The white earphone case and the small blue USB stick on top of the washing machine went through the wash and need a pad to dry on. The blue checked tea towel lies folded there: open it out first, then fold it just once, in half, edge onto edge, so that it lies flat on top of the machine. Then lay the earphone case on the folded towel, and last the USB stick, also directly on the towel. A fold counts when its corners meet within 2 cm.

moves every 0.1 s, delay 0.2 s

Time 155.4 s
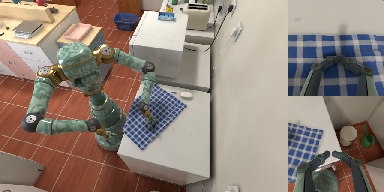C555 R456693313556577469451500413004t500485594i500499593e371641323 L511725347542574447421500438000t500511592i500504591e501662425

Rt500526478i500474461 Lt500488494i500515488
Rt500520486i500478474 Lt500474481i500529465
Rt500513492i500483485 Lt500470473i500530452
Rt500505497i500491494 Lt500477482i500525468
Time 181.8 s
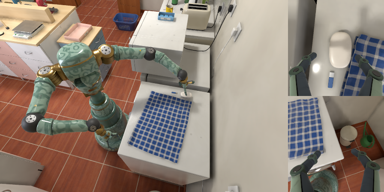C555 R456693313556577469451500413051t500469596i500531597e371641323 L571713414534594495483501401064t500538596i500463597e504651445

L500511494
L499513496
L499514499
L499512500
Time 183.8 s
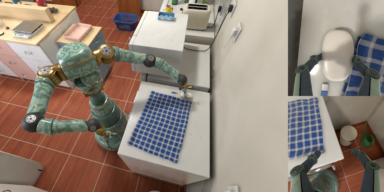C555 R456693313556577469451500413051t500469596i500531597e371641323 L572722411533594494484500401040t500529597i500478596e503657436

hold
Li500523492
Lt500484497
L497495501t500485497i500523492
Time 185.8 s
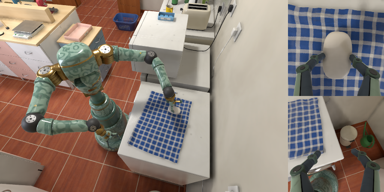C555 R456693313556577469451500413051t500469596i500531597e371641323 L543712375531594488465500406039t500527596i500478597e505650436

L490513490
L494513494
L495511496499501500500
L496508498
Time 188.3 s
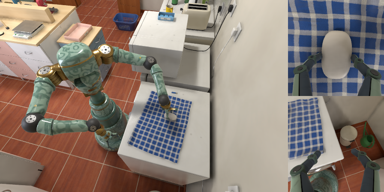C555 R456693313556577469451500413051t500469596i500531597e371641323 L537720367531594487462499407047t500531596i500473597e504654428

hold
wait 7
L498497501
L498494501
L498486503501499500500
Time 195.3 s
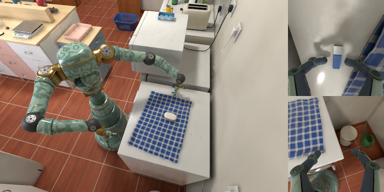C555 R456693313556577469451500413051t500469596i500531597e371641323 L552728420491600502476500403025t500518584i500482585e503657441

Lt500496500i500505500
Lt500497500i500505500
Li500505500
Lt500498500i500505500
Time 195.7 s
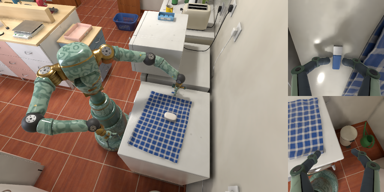C555 R456693313556577469451500413051t500469596i500531597e371641323 L552728420491600502476500403016t500514584i500487585e503657440

Lt500497500i500505500
Lt500497500i500505500
Lt500501500i500501500
Lt500498498i500505497
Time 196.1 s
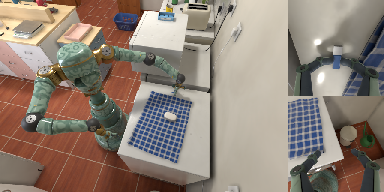C555 R456693313556577469451500413051t500469596i500531597e371641323 L552728420491600502476500403009t500512585i500492585e503657440

Lt500497497i500506495
Lt500495498i500507496
L498499501
hold
L498500501
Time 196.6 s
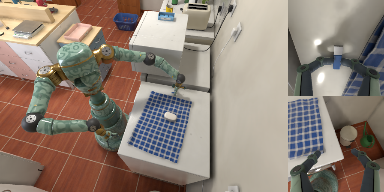C555 R456693313556577469451500413051t500469596i500531597e371641323 L552728420491600502476500403009t500512584i500492585e503657440

hold
hold
L498499500
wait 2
L498498500
L498496500
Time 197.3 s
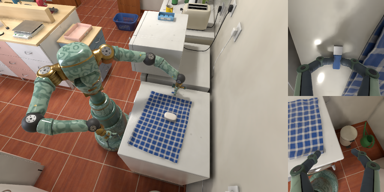C555 R456693313556577469451500413051t500469596i500531597e371641323 L552728420491600502476500403009t500512584i500492585e503657440

L498491500
L497486498
L495482491500501500500
L493478483500502500500
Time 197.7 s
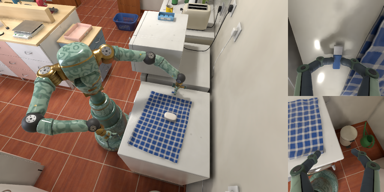C555 R456693313556577469451500413051t500469596i500531597e371641323 L552726420491600502476500403009t500512585i500492585e503656441

L491479474500503500500
L489484466500505500500
L487492461500506500500
L486498460500507500500
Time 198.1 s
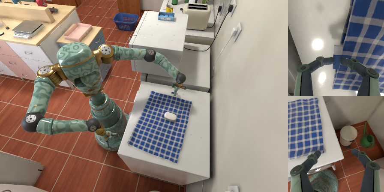C555 R456693313556577468451500413051t500469596i500531597e371641323 L550718411491600503473500404009t500512585i500492585e504652443

L488504465500506500500
L490509473499505500500
L493512483
L495514491500501500500
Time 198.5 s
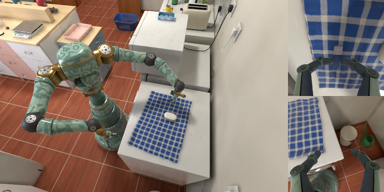C555 R456693313556577469451500413051t500469596i500531597e371641323 L545718395492600504464500407009t500512585i500492585e504653435

L496514495
L497513497
L498509498
L498505499
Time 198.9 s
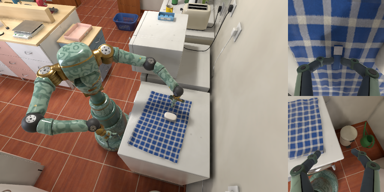C555 R456693313556577469451500413051t500469596i500531597e371641323 L544724391491600503463500407009t500512585i500492585e503657428

L498501500
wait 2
Lt500498498i500503498
Lt500500501i500501500
Lt500502500i500498500
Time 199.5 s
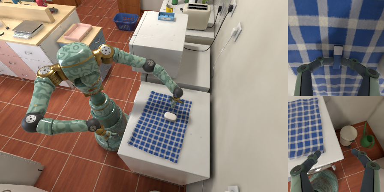C555 R456693313556577468451500413051t500469596i500531597e371641323 L544727390491600503463500407009t500512585i500492585e502659426

Lt500505500i500495500
Lt500507499i500490500
Lt500504500
Lt500502500
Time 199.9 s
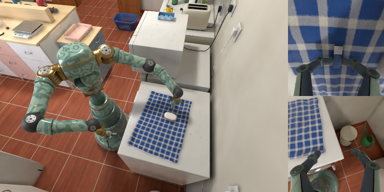C555 R456693313556577468451500413051t500469596i500531597e371641323 L544727390491600503463500407012t500514585i500491585e502659426

hold
hold
hold
hold
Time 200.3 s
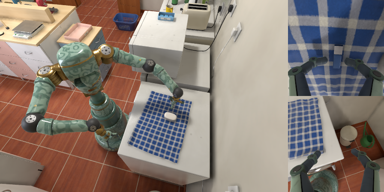C555 R456693313556577469451500413051t500469596i500531597e371641323 L544727390491600503463500407025t500518585i500482585e502659426

hold
L498496500
L498492500
L498485500500500499500
L497478500499500498500t500505500i500495500
L495469498499501497500t500513501i500488501
L493461495498501496500
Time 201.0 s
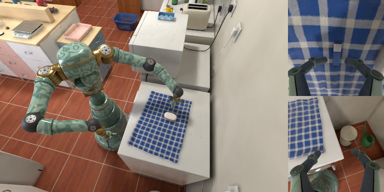C555 R456693313556577469451500413051t500469596i500531597e371641323 L544724390492600503462500407025t500518585i500482585e503657428

L490454492497501494500t500508501i500492501
L489450491497501493500
L489452491497502493500t500500499
L490459492498502494500
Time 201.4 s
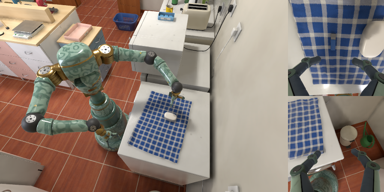C555 R456693313556577469451500413051t500469596i500531597e371641323 L542709388498600500461500408048t500530586i500472586e505649436

L493470495498501496500
L495481497499500497500
L497491499
L498496500
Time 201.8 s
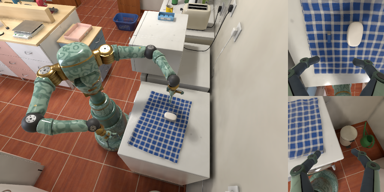C555 R456693313556577469451500413051t500469596i500531597e371641323 L539692384507600497459500409049t500530585i500471586e505644441

hold
hold
hold
hold
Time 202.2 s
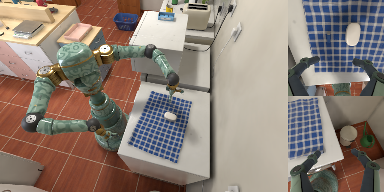C555 R456693313556577469451500413051t500469596i500531597e371641323 L538689384508600497459500409049t500530585i500471586e505643442

hold
hold
hold
hold
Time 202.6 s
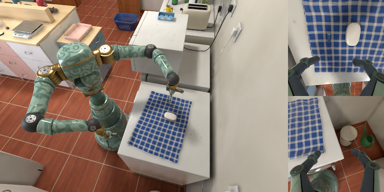C555 R456693313556577469451500413051t500469596i500531597e371641323 L538690384508600497459500409049t500530585i500471586e505643442

hold
hold
hold
hold
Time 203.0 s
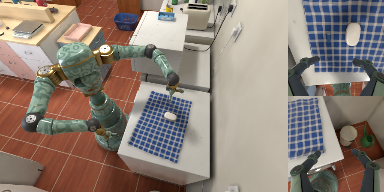C555 R456693313556577469451500413051t500469596i500531597e371641323 L538690384508600497459500409049t500530585i500471586e505643442

done
